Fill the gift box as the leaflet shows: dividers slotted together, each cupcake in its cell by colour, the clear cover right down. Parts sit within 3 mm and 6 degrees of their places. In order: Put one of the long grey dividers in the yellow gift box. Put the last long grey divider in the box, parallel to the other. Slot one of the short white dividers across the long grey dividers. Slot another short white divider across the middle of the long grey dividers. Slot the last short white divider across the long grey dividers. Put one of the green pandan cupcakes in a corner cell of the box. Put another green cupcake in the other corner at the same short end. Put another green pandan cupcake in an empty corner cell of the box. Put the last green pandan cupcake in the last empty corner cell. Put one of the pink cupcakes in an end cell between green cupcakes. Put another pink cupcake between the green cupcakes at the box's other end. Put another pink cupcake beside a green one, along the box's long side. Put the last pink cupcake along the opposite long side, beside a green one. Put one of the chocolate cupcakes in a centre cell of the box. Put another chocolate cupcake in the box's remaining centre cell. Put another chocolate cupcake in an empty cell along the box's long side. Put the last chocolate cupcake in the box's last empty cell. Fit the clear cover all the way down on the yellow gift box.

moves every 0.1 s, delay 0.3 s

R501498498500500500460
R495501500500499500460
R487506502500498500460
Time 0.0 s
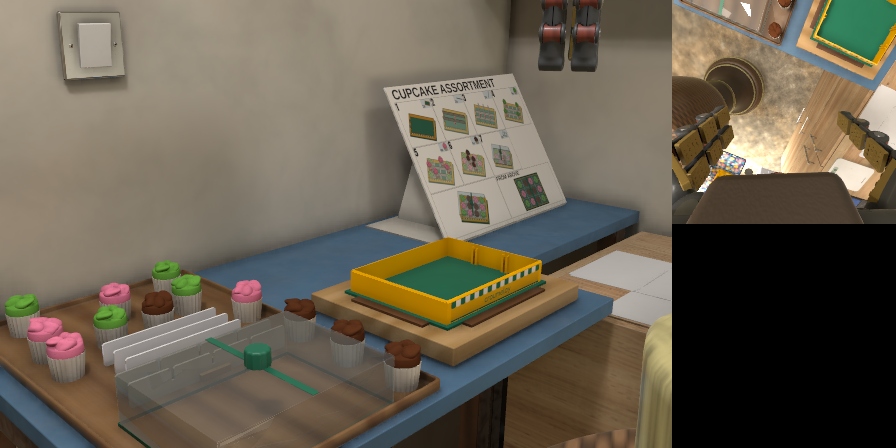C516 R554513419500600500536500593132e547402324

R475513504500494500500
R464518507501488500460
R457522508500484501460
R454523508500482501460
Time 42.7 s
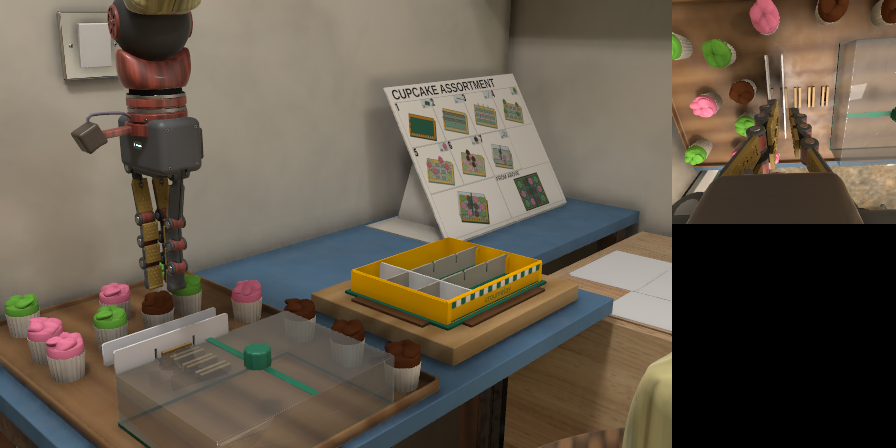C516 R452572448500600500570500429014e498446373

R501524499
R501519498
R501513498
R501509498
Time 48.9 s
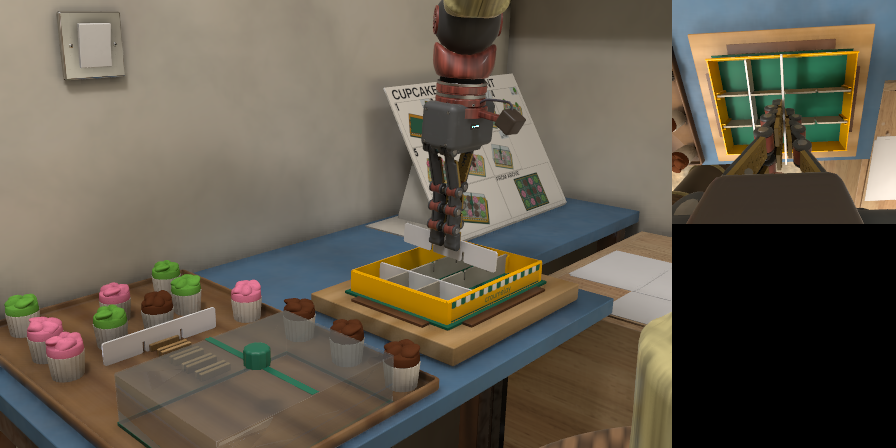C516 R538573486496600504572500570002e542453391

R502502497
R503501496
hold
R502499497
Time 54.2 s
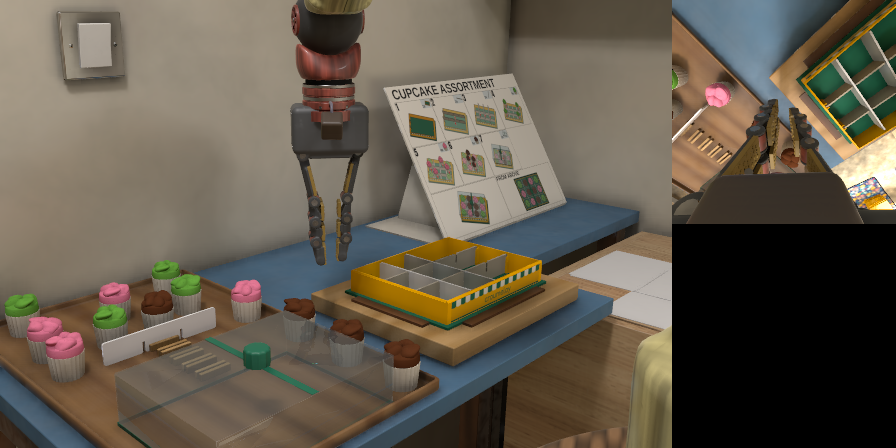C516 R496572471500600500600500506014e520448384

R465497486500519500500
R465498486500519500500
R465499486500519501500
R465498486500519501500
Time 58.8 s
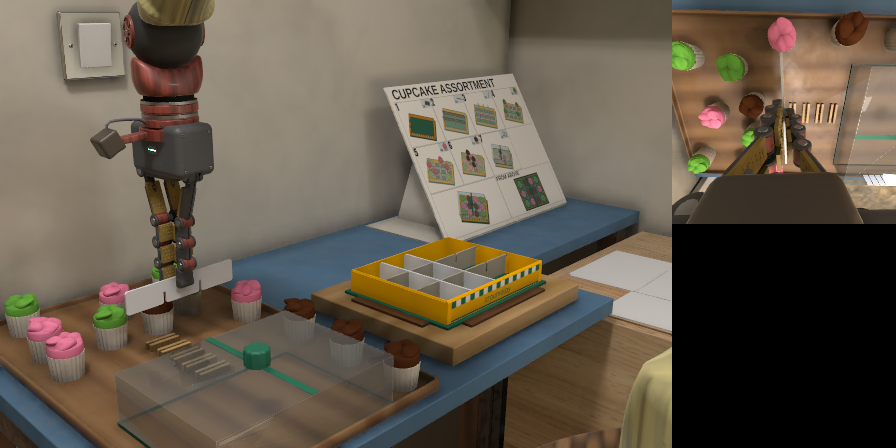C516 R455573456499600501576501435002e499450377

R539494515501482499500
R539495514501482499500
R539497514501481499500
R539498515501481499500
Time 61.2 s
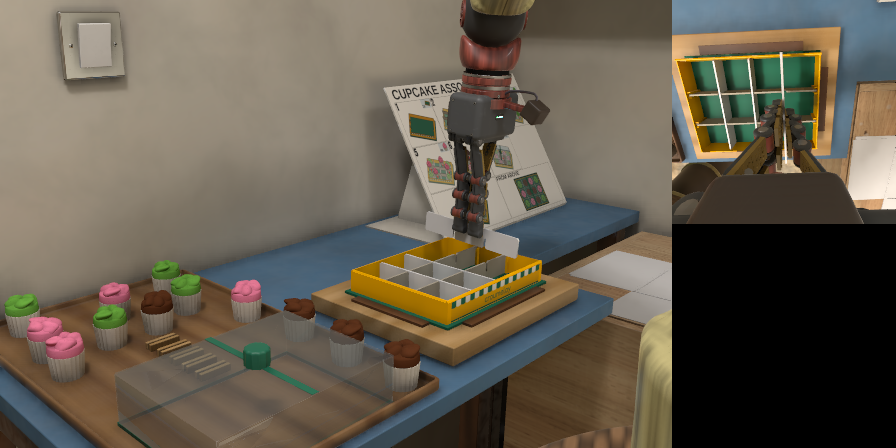C516 R548571495495600504571501570002e547459395

hold
hold
hold
R500499498
R500501499
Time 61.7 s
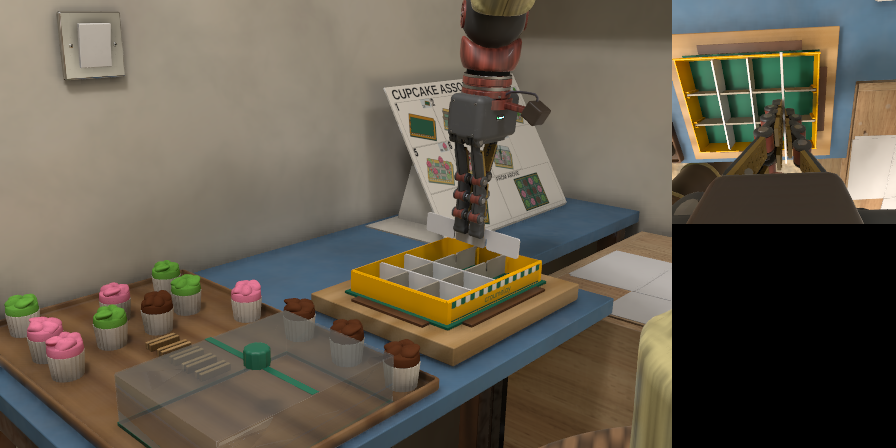C516 R548571495495600504571500570002e547459396

R500503499
R500503499
R500503498
R501503498
R501503498
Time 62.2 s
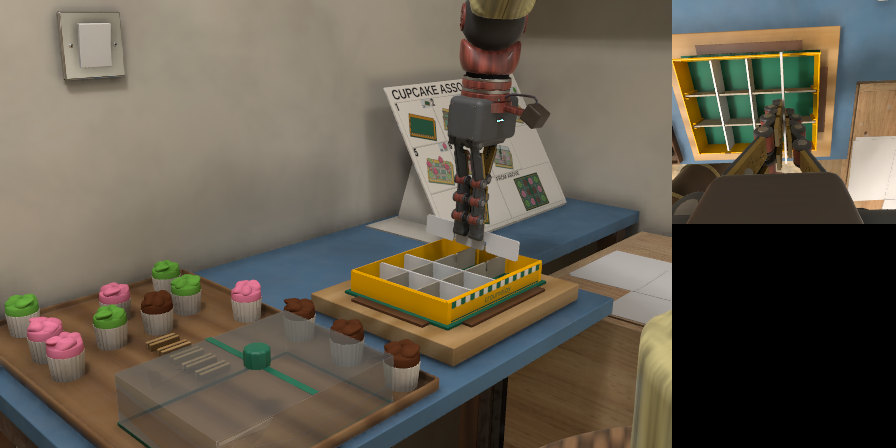C516 R548572495495600504571500570002e547460396

R501502498
R501502498
R502501497
R503500496
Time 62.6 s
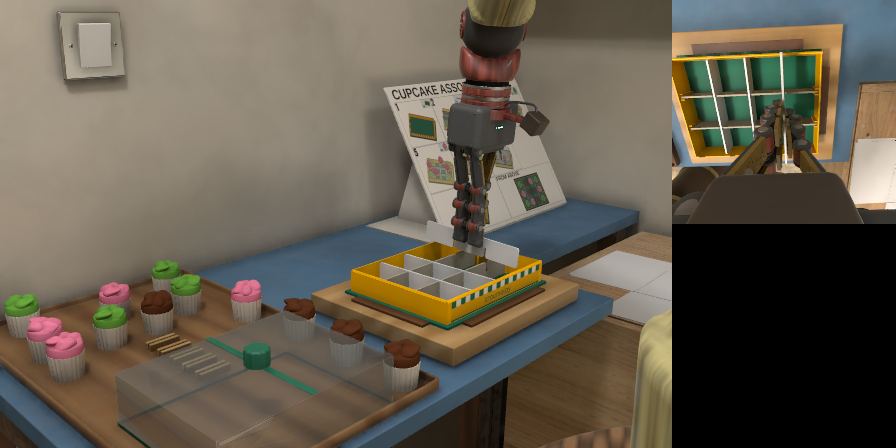C516 R548575495495600504571500570002e547461396

R503499497500500500500
R501499498499500499500
R501500498498500498500
R501501498498500498500
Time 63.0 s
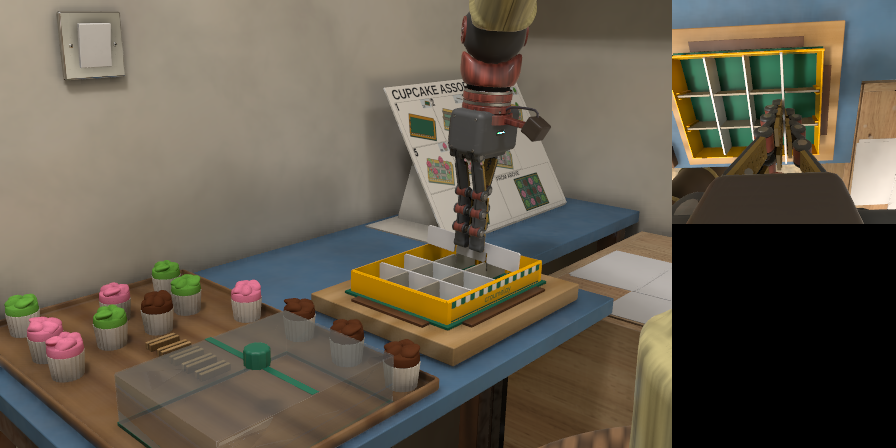C516 R548576495495600504571500570002e548461396

R501501498498500498500
R500502498
R500503499499500499500
R500503499499500499500
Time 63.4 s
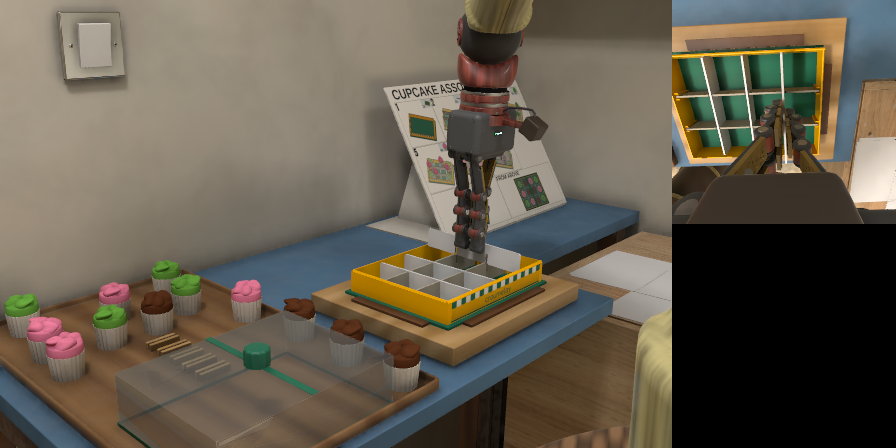C516 R548577495497600502572500570002e547463397

R500504499
R500504499
R500503499
R500503499
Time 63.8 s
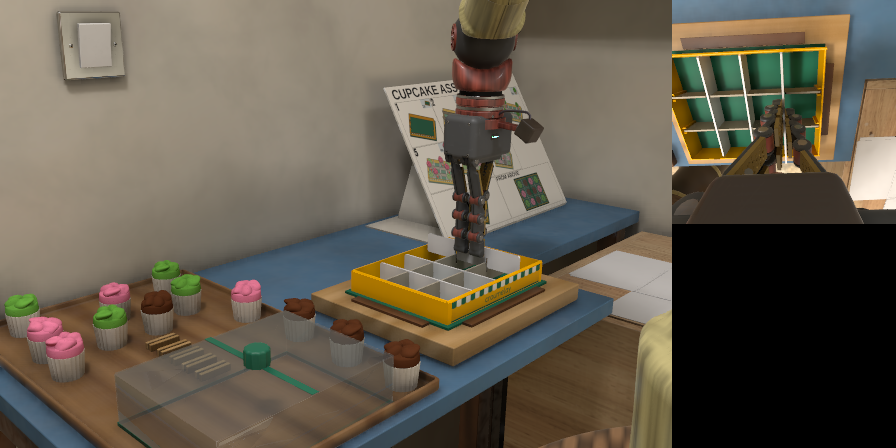C516 R548578495500600500571501570002e546465399

R500504498
R501504498
R501503499
R501502499
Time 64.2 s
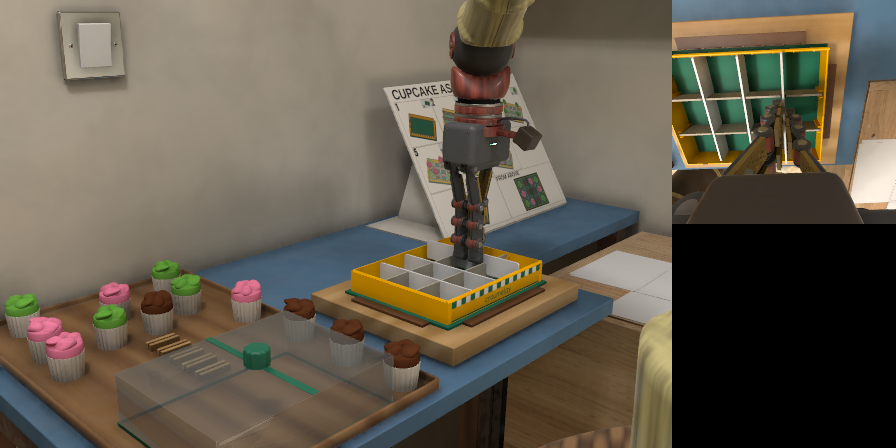C516 R548581495500600500571500570002e546467399

R500502499
R500502498
hold
hold
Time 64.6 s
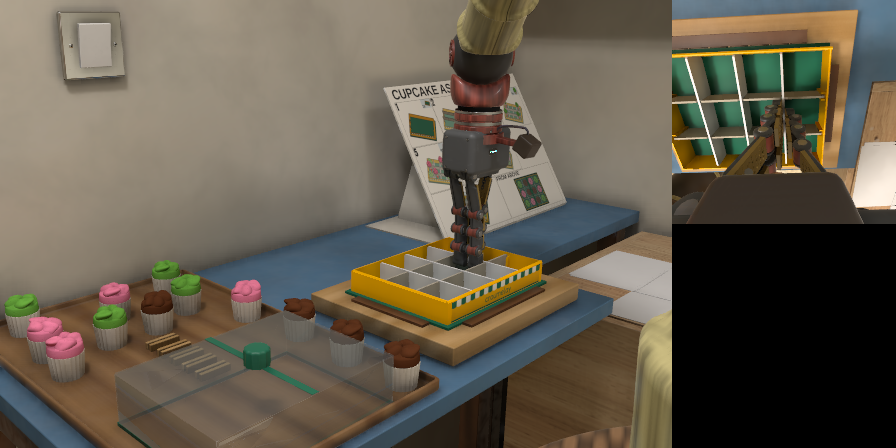C516 R548583495499600500571500570002e546468400

R500498499
hold
hold
hold
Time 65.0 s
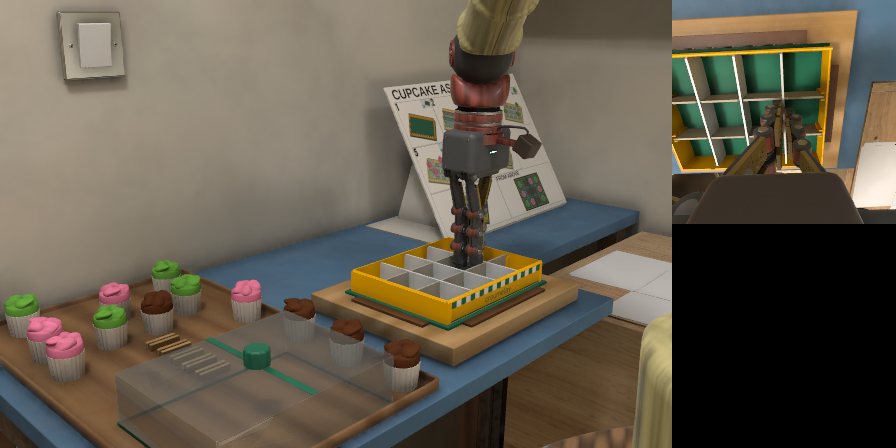C516 R548583495500600500571500570002e546469400

hold
R501499498500500500510
R501499498500500500508
hold
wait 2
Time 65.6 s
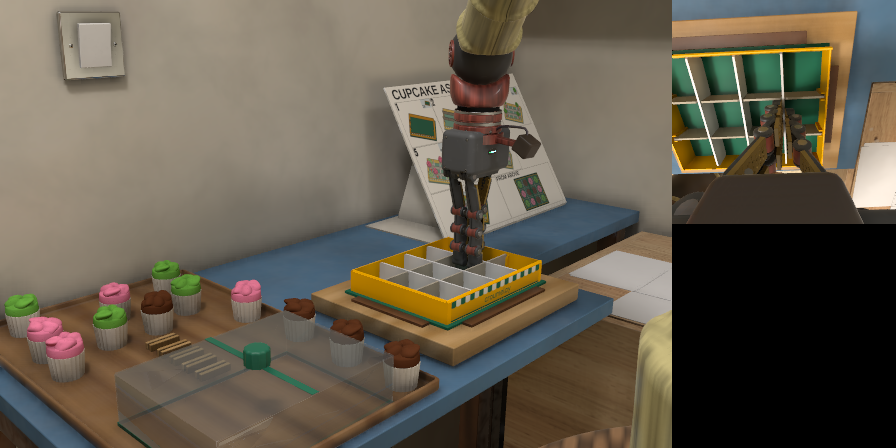C516 R548583495500600500572500570002e546468400

hold
hold
hold
R500492498
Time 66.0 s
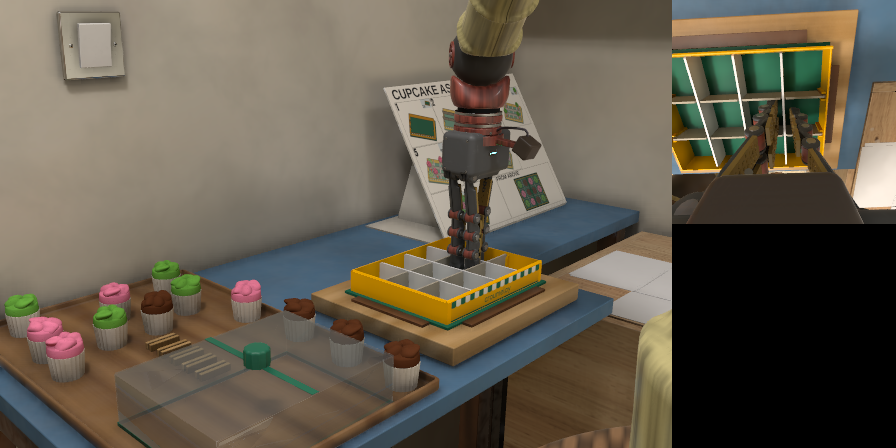C516 R548584495500600500572500570016e546469400

R499486498
R492480497
R482478495500501500538
R467479493500503500500
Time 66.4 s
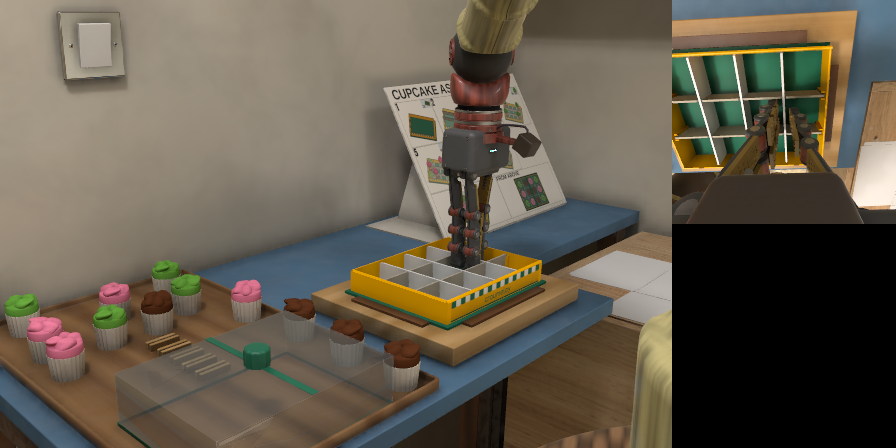C516 R548582495500600500572500570014e546468400

R454484491500504500500
R447490491500505500500
R446494491499506500500
R447496490499506500500
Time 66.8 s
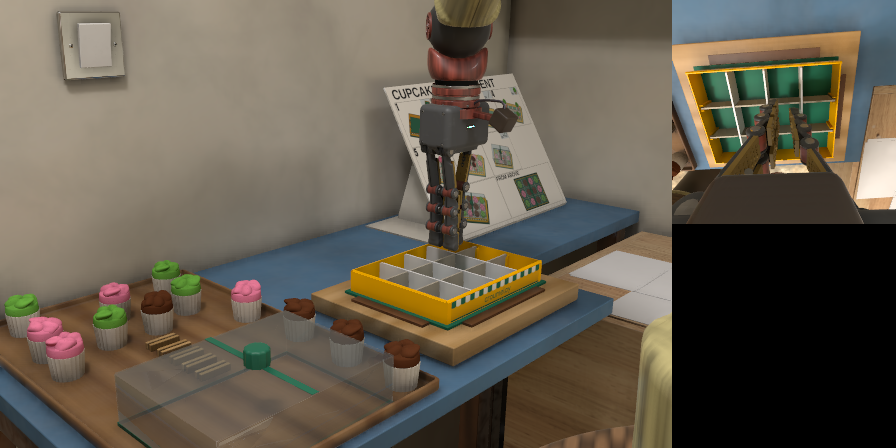C516 R540574494499600500573500568014e542462397

R448497490500506500500
R447497490500506501500
R446497490500506501500
R446498491500506501500
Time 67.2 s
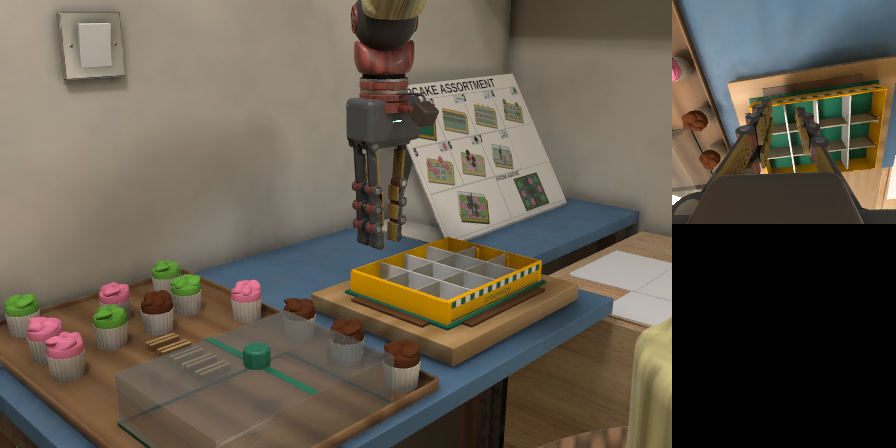C516 R516572490500600500578500562031e530460395

R447499490500506500500
R447498490500506500500
R446497491501506501500
R447498490501506501500
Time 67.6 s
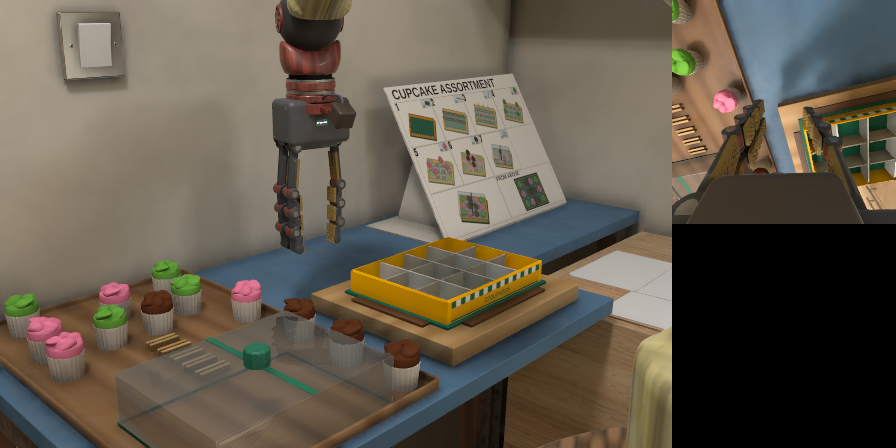C516 R489572486500600499585500553052e518461393

R449499490500506501500
R454499492500505501500
R462500493500504501500
R474500494
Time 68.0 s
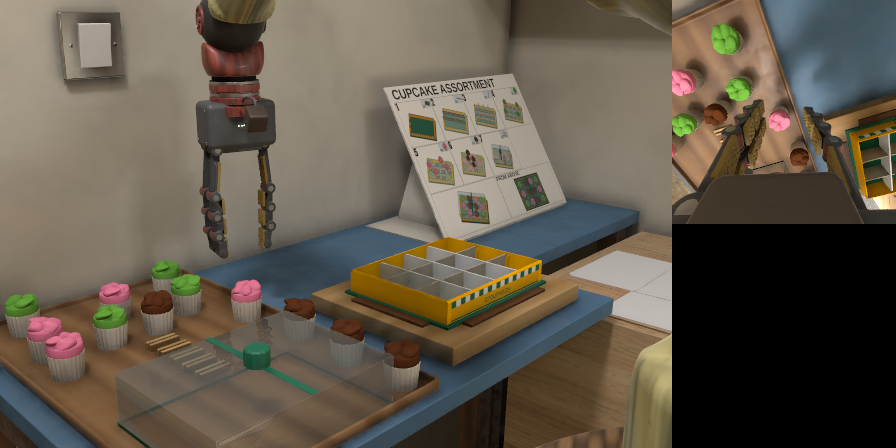C516 R466572482500600500589500545052e505465391

R484500495
R493500497
hold
R501498498
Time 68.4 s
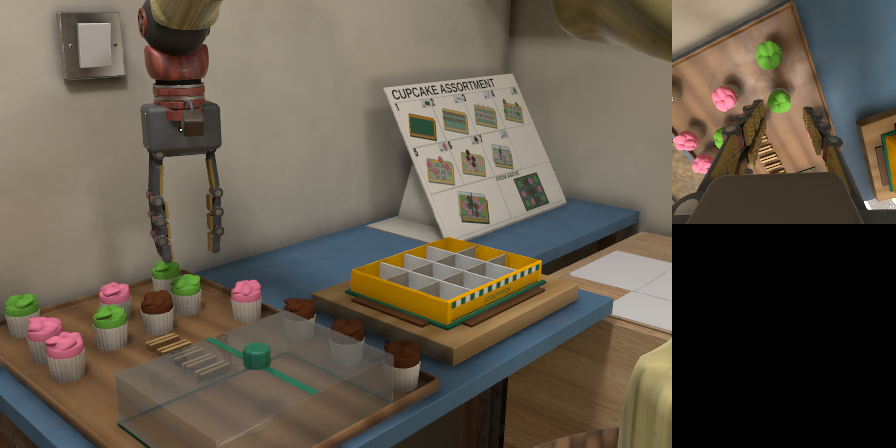C516 R451573480500600500591500541052e497471390

hold
hold
hold
hold
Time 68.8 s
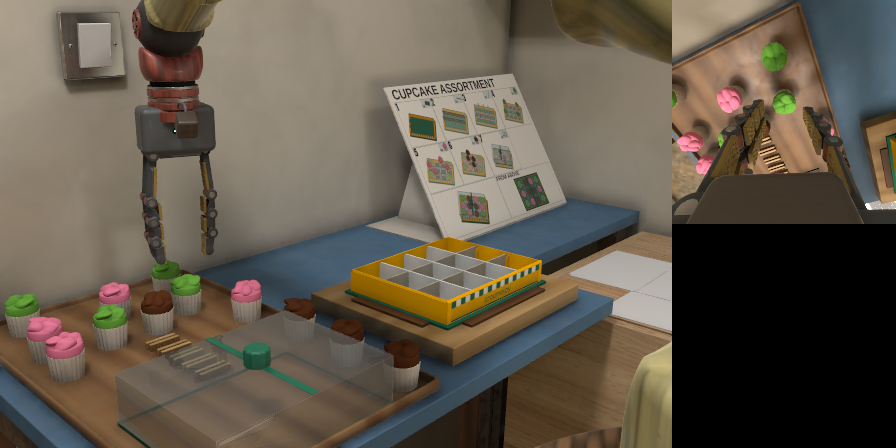C516 R449573480500600500591501541052e496472390

R501498497
hold
R501498498
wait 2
R501505499
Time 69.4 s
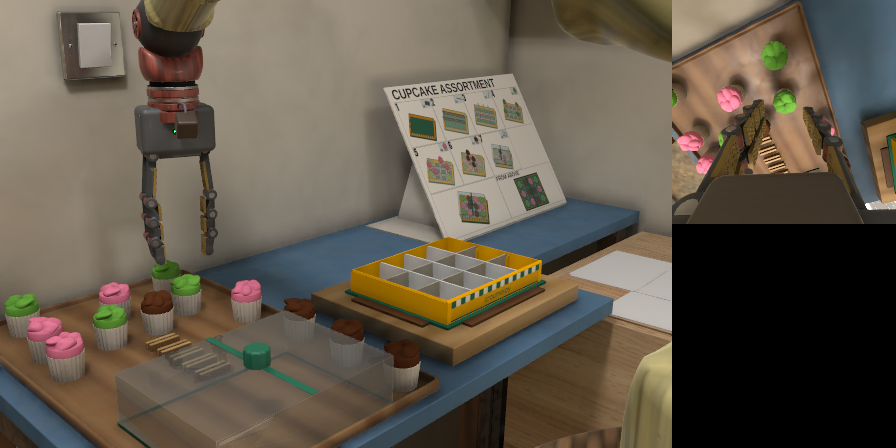C516 R449573479499600500591501541052e496471390

R501512499
R501519499
R501519499
R501517498
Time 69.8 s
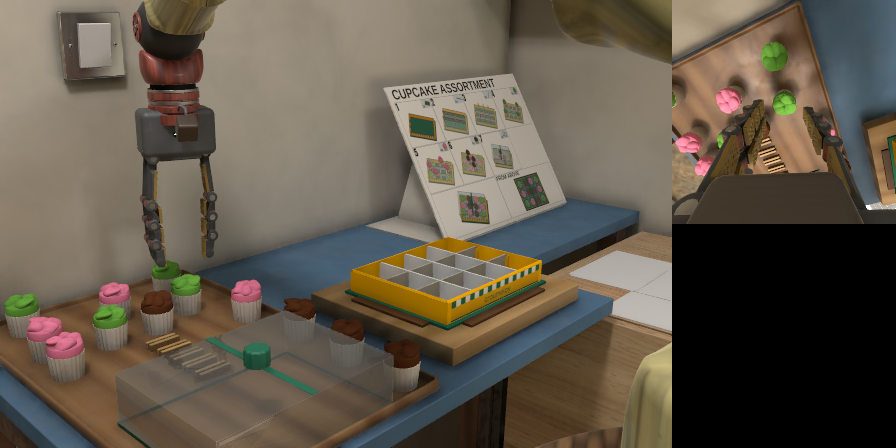C516 R449575480500600500591501541052e496472390

R501511498
hold
R501499498
hold
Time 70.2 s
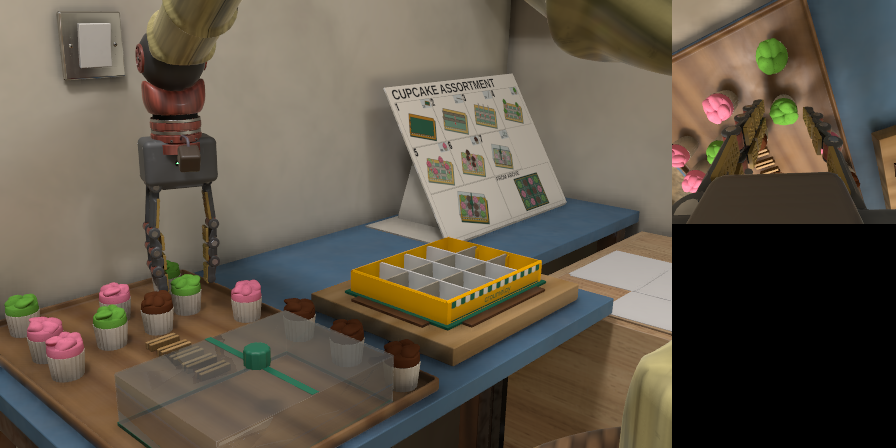C516 R449584480500600499591501541052e495478392

R501498499500501500478
hold
hold
hold
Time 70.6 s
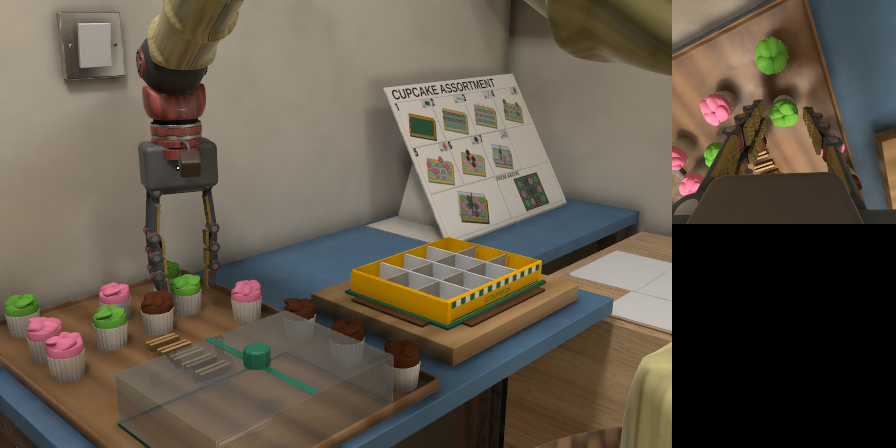C516 R450585480500600500591501541052e495478392

hold
hold
hold
hold
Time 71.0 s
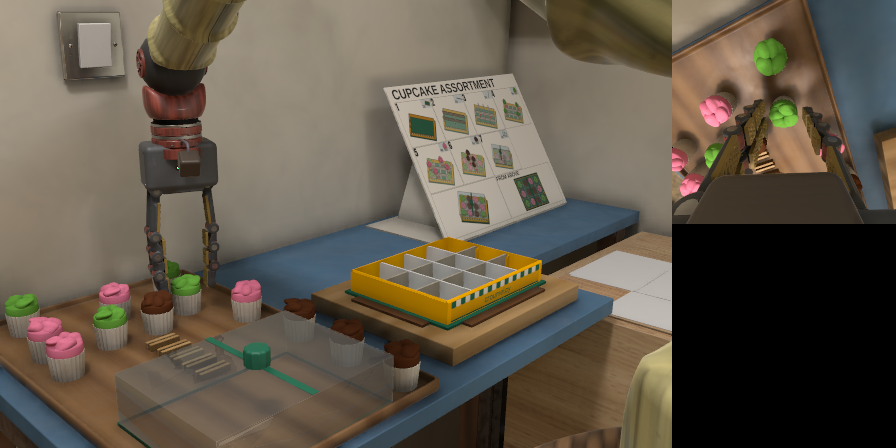C516 R450585480500600500592501540050e495479392

hold
hold
hold
hold
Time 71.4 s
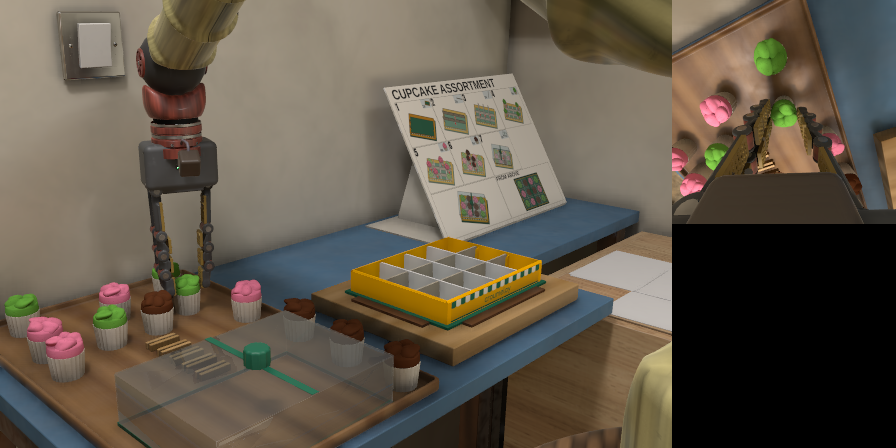C516 R450584480500600500592500540035e495479392

R501490498
R501480498
R504466498
R510458498
R523460499
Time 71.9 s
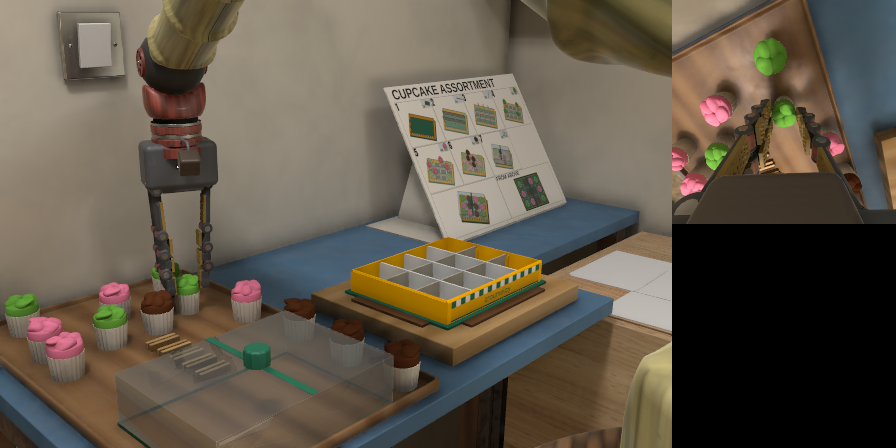C516 R450584480500600499592501540033e495478392

R536469499
R546483500
R550492500
R553499499
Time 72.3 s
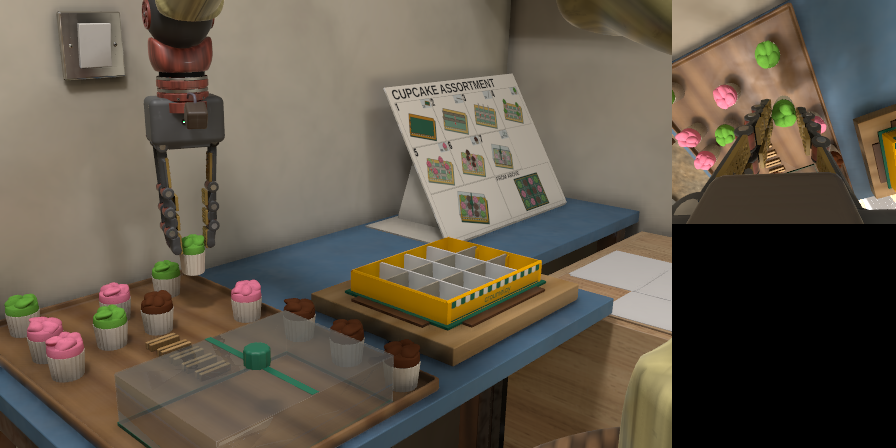C516 R454569480499600500592500540033e499467389

R552498500
R552497499500499499500
R552497499
R551498499
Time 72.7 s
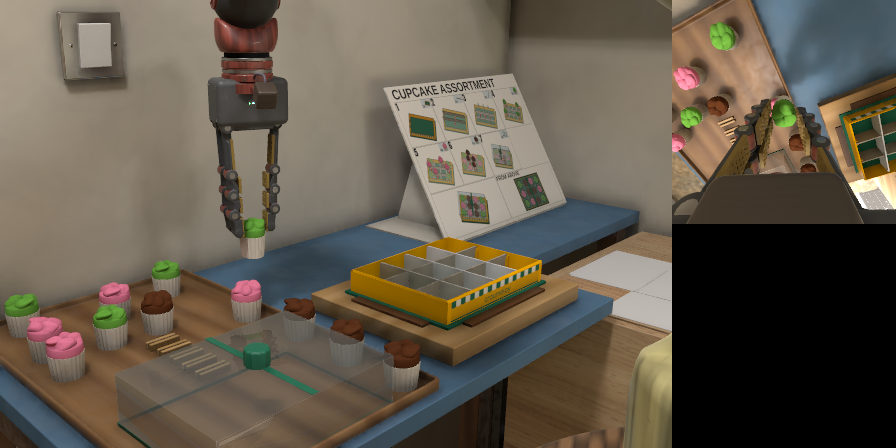C516 R472565480499600500592501540033e510457388

R549498500
R543497500
R536498499
R526498499
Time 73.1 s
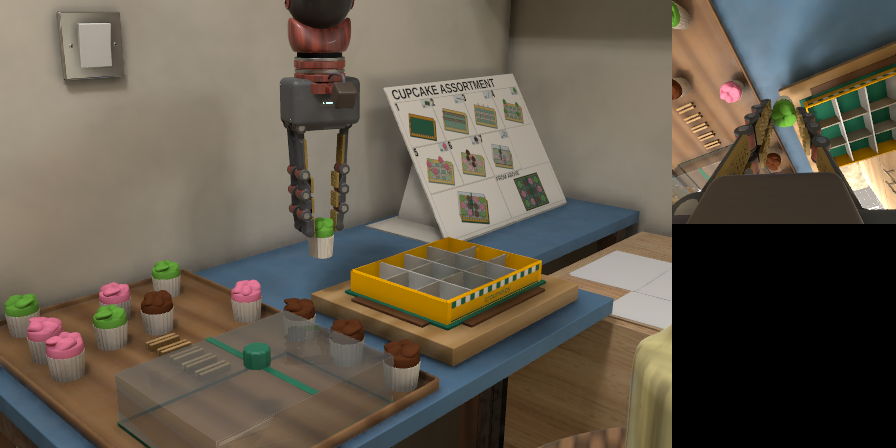C516 R498565481499600500591501541033e521451388

R517498498
R508498498
hold
hold
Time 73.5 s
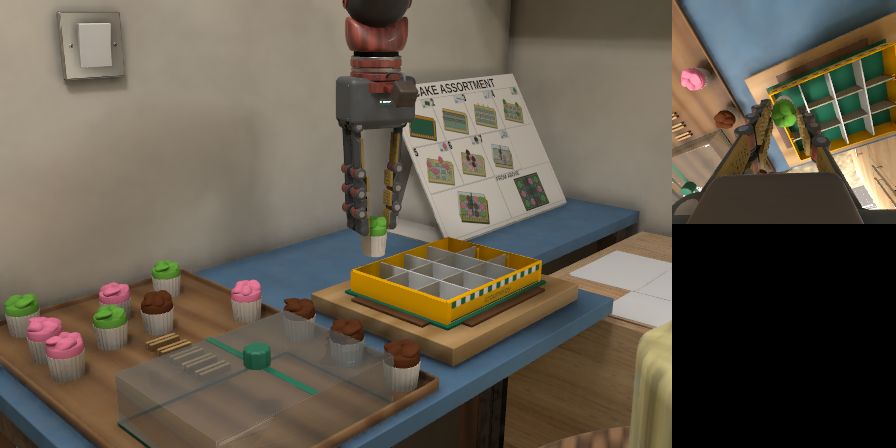C516 R512565481499600500591501541033e529449388

hold
R501498499
hold
hold
